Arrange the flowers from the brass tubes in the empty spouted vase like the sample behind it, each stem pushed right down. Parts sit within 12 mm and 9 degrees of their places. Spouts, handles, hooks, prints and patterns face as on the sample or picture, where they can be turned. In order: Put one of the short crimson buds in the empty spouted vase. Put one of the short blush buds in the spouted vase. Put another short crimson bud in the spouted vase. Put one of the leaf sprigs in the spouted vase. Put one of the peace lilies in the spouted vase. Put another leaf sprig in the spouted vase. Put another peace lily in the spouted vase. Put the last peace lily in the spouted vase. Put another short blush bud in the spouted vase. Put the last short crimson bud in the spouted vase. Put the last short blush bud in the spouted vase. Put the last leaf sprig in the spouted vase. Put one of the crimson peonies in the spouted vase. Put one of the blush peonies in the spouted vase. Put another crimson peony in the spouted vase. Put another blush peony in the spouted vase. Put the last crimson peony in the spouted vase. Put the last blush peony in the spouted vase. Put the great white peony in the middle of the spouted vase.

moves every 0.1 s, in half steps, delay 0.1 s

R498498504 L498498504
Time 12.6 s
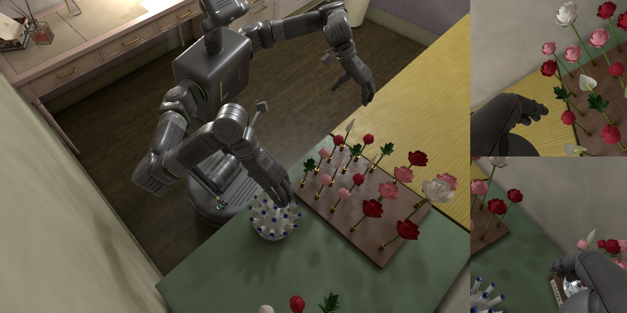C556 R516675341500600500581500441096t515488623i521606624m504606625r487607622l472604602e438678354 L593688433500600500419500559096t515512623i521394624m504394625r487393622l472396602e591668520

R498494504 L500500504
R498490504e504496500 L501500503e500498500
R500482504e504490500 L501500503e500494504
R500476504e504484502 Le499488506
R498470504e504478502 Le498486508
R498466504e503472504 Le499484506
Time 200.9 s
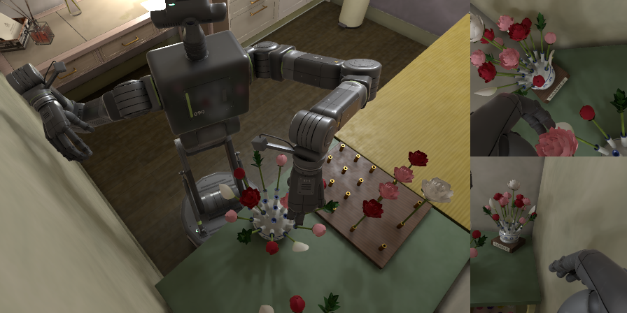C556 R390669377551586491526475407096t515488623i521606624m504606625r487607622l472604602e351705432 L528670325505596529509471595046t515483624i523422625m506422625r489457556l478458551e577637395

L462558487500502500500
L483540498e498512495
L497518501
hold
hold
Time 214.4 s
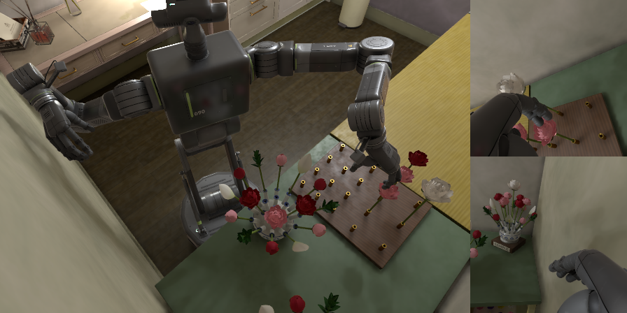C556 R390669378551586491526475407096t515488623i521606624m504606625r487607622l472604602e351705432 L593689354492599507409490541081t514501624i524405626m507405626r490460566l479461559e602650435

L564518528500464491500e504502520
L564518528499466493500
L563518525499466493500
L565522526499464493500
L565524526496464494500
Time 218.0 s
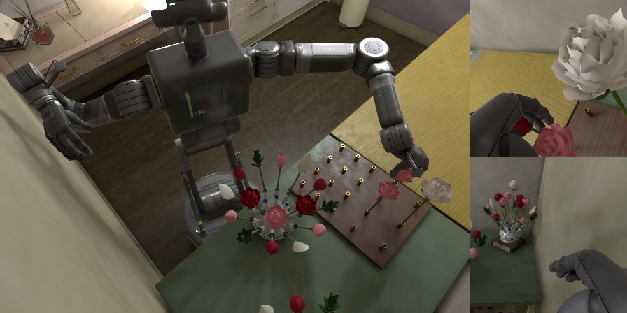C556 R390669378551586491526475407096t515488623i521606624m504606625r487607622l472604602e351705432 L631715370500600499401500484062t515491624i523414625m506414625r490460562l479461556e604660445

Lr500500497l500500498
hold
hold
L499486497t501488499i500505500m500506499r499499498l500499499
L499466497t501487499i500506500m500507499
L502448496t501486499i500508500m500509499l500499499
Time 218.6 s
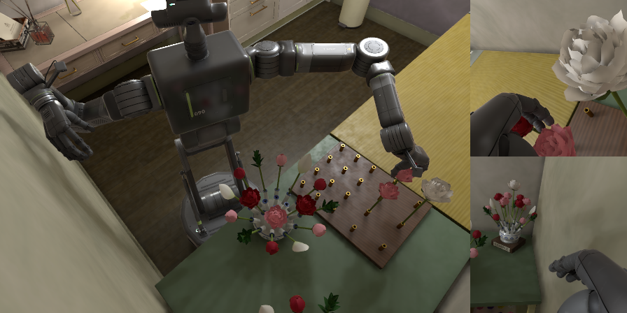C556 R390669378551586491526475407096t515488623i521606624m504606625r487607622l472604602e351705432 L631713370500600499401500485058t515488624i524416625m507415625r490459557l479460552e604659445

L499440497t501486499m500509499r500499499l500499499
L486438502t501485499i499508500m499509499
L469436504502504501500r500498499l500499499e499480506
L448430510501510503500e499478515
L434424512500514504500e498476517
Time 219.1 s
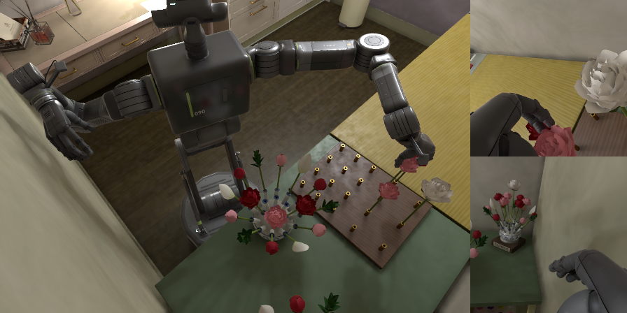C556 R390668378551586491526475407096t515488623i521606624m504606625r487607622l472604602e351705432 L627699371500600500401500486055t515488625i523418626m506417625r490457556l478458551e604656446

L425420512496520507500
L421420510496524509500
L418420508497526510500
L416422503497528510500
L417426496495528511500t500485498i500508499m500509499
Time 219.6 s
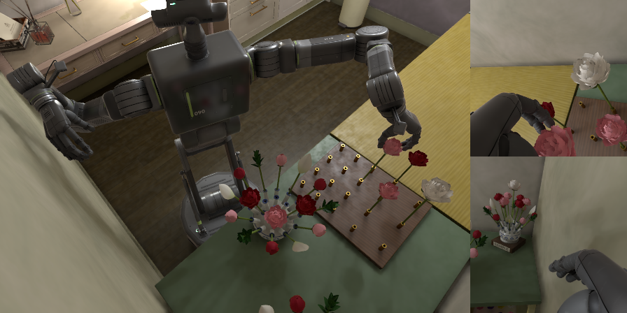C556 R390669378551586491526475407096t515488623i521606624m504606625r487607622l472604602e351705432 L605677375492600497401493508053t516487625i523419626m506418625r490457556l478458551e603650451

L414428493495528511500
L411432487495528511500e493462483
L409436481493528510500e488450483
L404444472493528510500e485442481
L404460468493528510500e484450474
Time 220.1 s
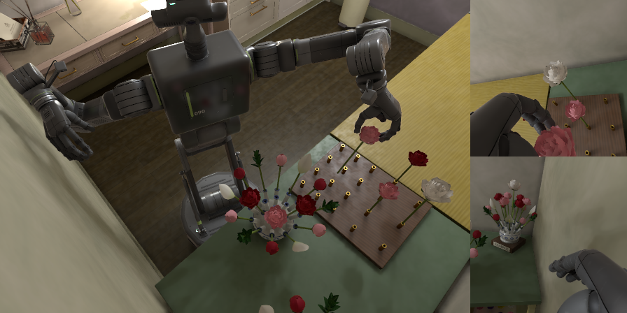C556 R390669378551586491526475407096t515488623i521606624m504606625r487607622l472604602e351705432 L582660371483598494407486533052t515486625i523420625m506420625r490457556l478458551e601640446

L406484464493528510500
L411512462491526509500t499485498m500507499
L421544465492524507500
L433568469492522507500
L445584475492520507500
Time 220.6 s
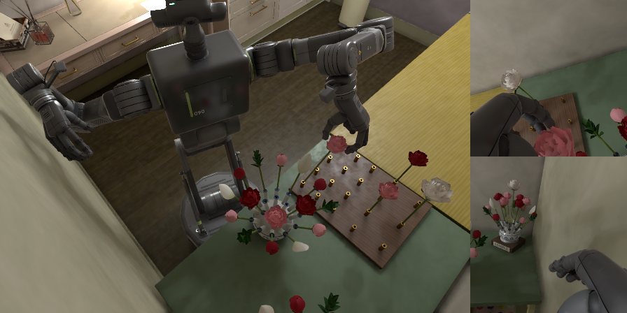C556 R390669378551586491526475407096t515488623i521606624m504606625r487607622l472604602e351705432 L561663364476597492416484552051t514486625i523420625m506420626r490457556l478458551e599636440

L458588481493514505500
L470576487496508503500
L482558491
L492532494t502485498
hold
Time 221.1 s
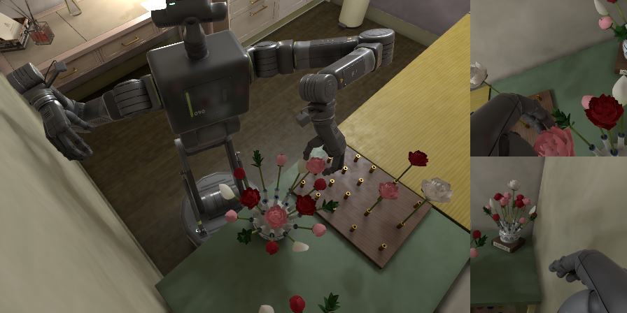C556 R390669378551586491526475407096t515488623i521606624m504606625r487607622l472604602e351705432 L551682360473596491422483560051t514485625i523420625m506420626r490457556l478458551e600643435

hold
hold
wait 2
L504500500
L506500501
hold
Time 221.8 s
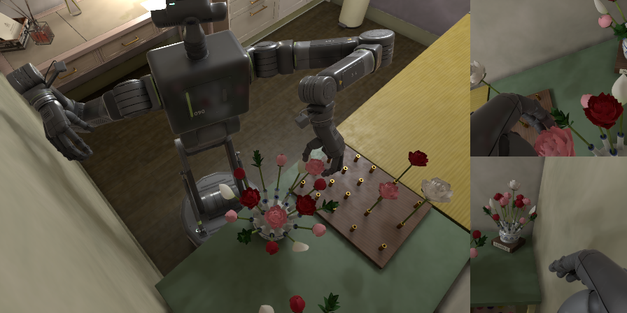C556 R390669378551586491526475407096t515488623i521606624m504606625r487607622l472604602e351705432 L552682360473596491422483560050t515485625i523420625m506420626r490457556l478458551e600644436

hold
hold
L501498498495500497500
L498498499491498496500
L498498499491496496500
L500500500492496494500
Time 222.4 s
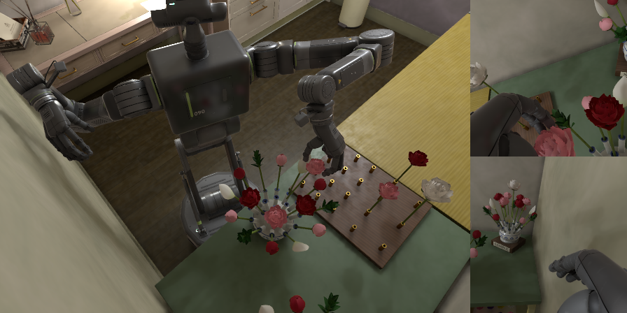C556 R390669378551586491526475407096t515488623i521606624m504606625r487607622l472604602e351705432 L552682360475596487421487560050t515485625i523420625m506420625r490457556l478458551e601644436

Lt501484497i500507499m499509498
L501500498498500499500
hold
hold
hold
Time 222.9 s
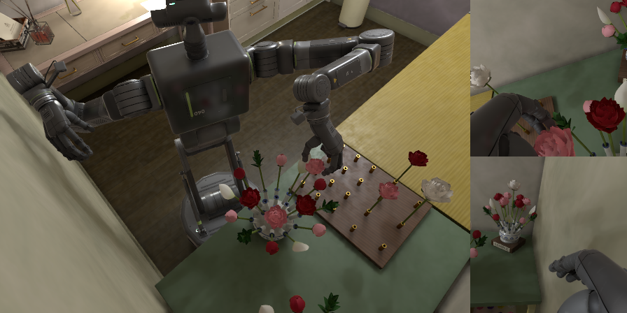C556 R390669378551586491526475407096t515488623i521606624m504606625r487607622l472604602e351705432 L552682360477596484420491559049t515485624i523421625m506420625r490457556l478458551e601644436

L501506498
L499510497
L499514497
L497514496
L497516496
L495520497
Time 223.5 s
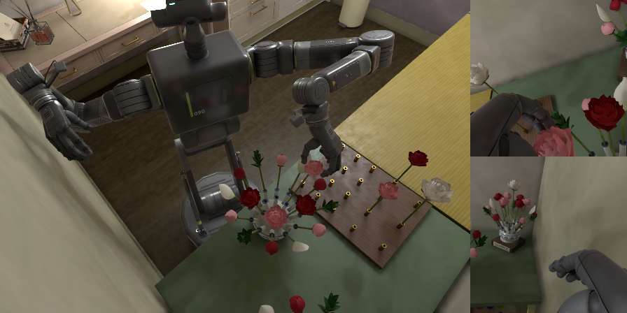C556 R390669378551586491526475407096t515488623i521606624m504606625r487607622l472604602e351705432 L551685360477596484420491559049t515485624i523421625m506420625r490457556l478458551e601645435

L495524497
L494528495
L492530494
L491534496
L493534496
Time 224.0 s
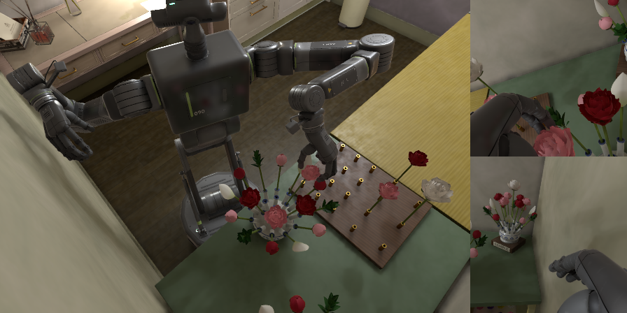C556 R390669378551586491526475407096t515488623i521606624m504606625r487607622l472604602e351705432 L549691360477596484420491559049t515485624i523421625m506421625r490457556l478458551e601647433

L493530496503500499500
L496522496e498500490
L497514496e498496495
L499508497
hold
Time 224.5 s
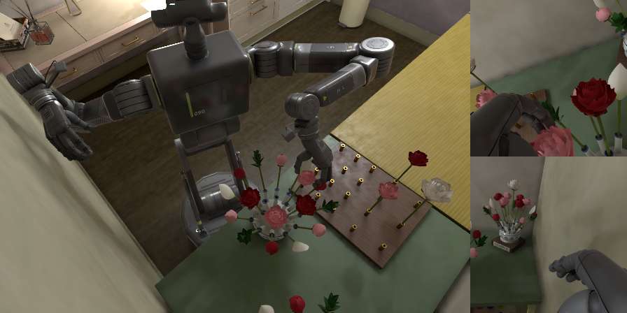C556 R390669378551586491526475407096t515488623i521606624m504606625r487607622l472604602e351705432 L547697359477596485420491559048t515484624i523421625m506421625r490457556l478458551e600648431

hold
hold
L501504498
L499508497499500502500
hold
hold
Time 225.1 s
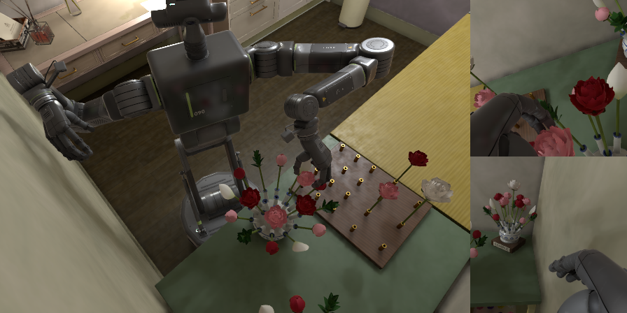C556 R390669378551586491526475407096t515488623i521606624m504606625r487607622l472604602e351705432 L547697359477596484420491559048t515484624i523421625m506421625r490457556l478458551e600648430

hold
L503502499t500493499i500503500m500504500
L503496499t500501500i500500501m500500501
L506482501i500499500m500499500
L512468504t500501500i500499500m500499500
L521458508t500502500i500498499m500498499
L530460511500502500500t500504500i500496500m500496500r500501501l500500501
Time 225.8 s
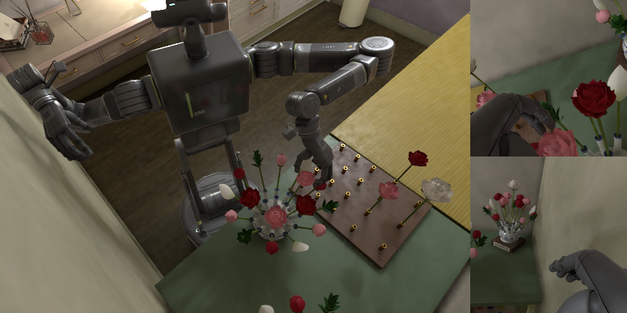C556 R390669378551586491526475407096t515488623i521606624m504606625r487607622l472604602e351705432 L548693360477596484420491559051t515486624i524420625m506419625r490457556l478458551e601647433

L555468514498506499500t500509500i500491500m500491500r500503503l500502504
L578480519497512496500t500514500i500487500m500487500r500502506l500501503
L592490522496522494500i500490500m500491500r500501506l501502505
L594496522496530491500r500500503l500500503
L589500522496534489500r500500502l500500503
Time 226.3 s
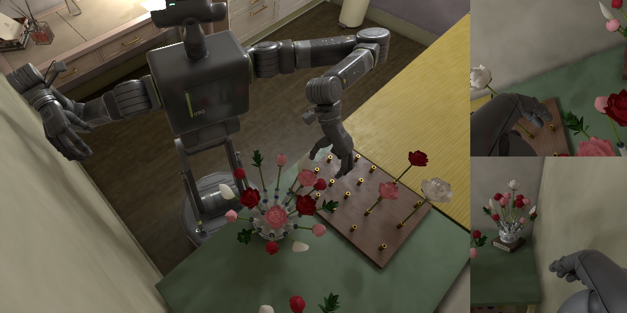C556 R390669378551586491526475407096t515488623i521606624m504606625r487607622l472604602e351705432 L562687364478596484425493566078t515499624i524407625m506406625r490460562l478460555e603651450

L581502521496536489500r500500502
L579502517496536489500
L579504517496536489500r500500502l501500501
L579506517498536490500r500500502
L579508517498536490500
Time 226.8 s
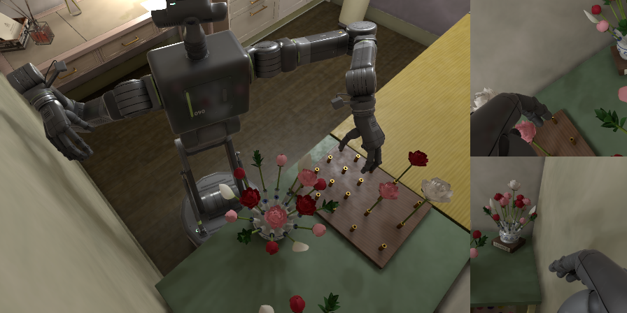C556 R390669378551586491526475407096t515488623i521606624m504606625r487607622l472604602e351705432 L584688369482597487448501586081t515502624i524405625m506406625r490460565l478460558e602659470

L577510516499536488500l500501501
L579512517499538488500
L577512516501538489500
L576514518501536489500
L574514517501536489500
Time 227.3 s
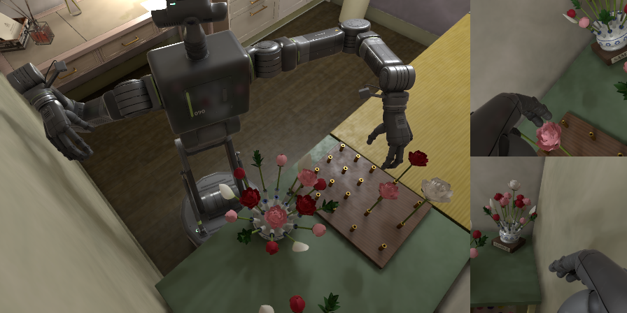C556 R390669378551586491526475407096t515488623i521606624m504606625r487607622l472604602e351705432 L606691375487599492482505598081t515502624i524405625m506406625r490460566l478461559e600662477

L574516517501536489500
L575518515501536489500
L575520515503536490500
L577520516503538490500
Re501500498 L579522517503536490500e511486456
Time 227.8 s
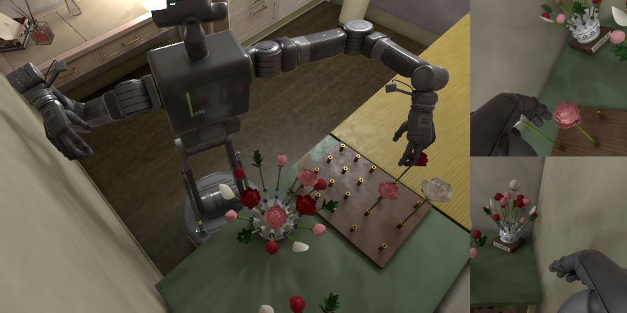C556 R390668378551586491526475407096t515488623i521606624m504606625r487607622l472604602e351705432 L626696380493600496514505599081t515502624i524405625m506406625r490460566l478461559e602661471

L584526520503532490500
L586526521504526491500
L572530516504516493500
L555524512503508495500
L530514506
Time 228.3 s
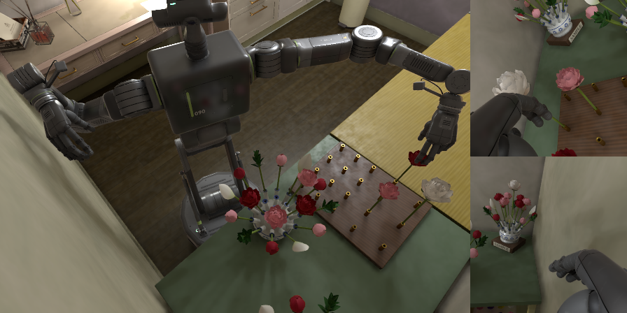C556 R390668378551586491526475407096t515488623i521606624m504606625r487607622l472604602e351705432 L644702384498600499535501594081t515502624i524405625m506406625r490460566l478461559e603658460

hold
hold
hold
hold
hold
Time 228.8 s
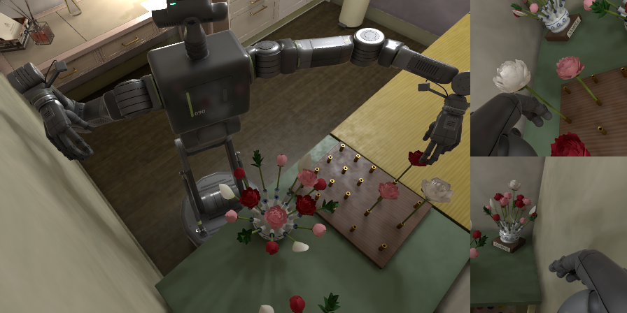C556 R390668378551586491526475407096t515488623i521606624m504606625r487607622l472604602e351705432 L648704386500600500537500593081t515502624i524405625m506406625r490460566l478461559e604658457

hold
hold
L497498496
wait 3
L500518496t500493500i500505500m501505500
L500536496
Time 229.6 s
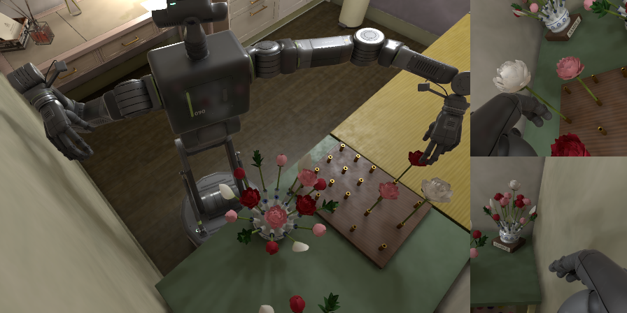C556 R390668378551586491526475407096t515488623i521606624m504606625r487607622l472604602e351705432 L648704385500600500536500593081t515501624i524405625m506406625r490460566l478461559e604659457

L500548496t500494500i500505500m500505500
L502546496t500494500i500505500m500505500
L501536498t500494500i500505500m500505500
L499524497t500494500i500505500m500505500
L499512497t500495500i500505500m500505500
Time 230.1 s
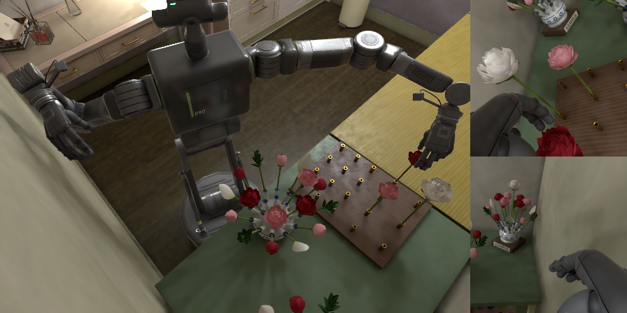C556 R390668378551586491526475407096t515488623i521606624m504606625r487607622l472604602e351705432 L648715385500600500536500593062t515491624i524414625m506415625r490460566l478461559e604661457

Lt500496500i500502500m500501500
Lt501491500i500503500m500503499r500500497l501500498
Lt501490500
Li499504500r500500497l501499497
Lm500504500r500500497
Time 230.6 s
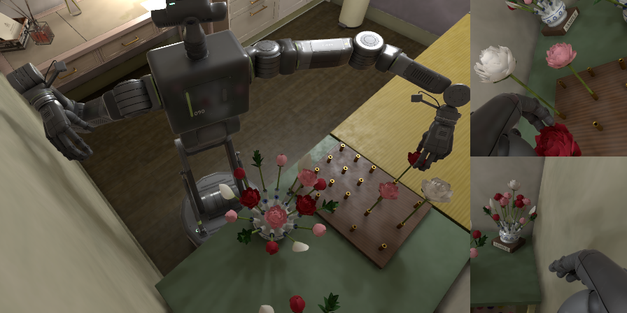C556 R390669378551586491526475407096t515488623i521606624m504606625r487607622l472604602e351705432 L648715385500600499536500593060t515490624i524415625m506415625r490460564l479461558e604662457

Lr500500497l501500498
Lr500500497l500500498
hold
Lr500499497l500500498
hold
L500494500t501489499i500506500m500506499r500499498l500499498
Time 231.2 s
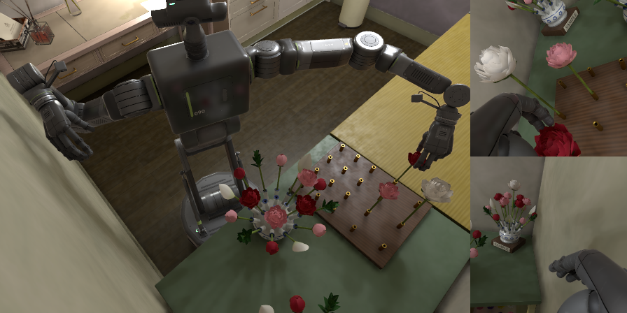C556 R390669378551586491526475407096t515488623i521606624m504606625r487607622l472604602e351705432 L648715385500600499536501593058t515488624i523415625m506416625r490459559l479460553e604662456

L499474497t501487499i500507500r500499498
L500450496t501486499i500509500m500508499
L499432497t500486498m500508499r499499499l500499499
L486420497t500485498r499499499
L468408497500504500500
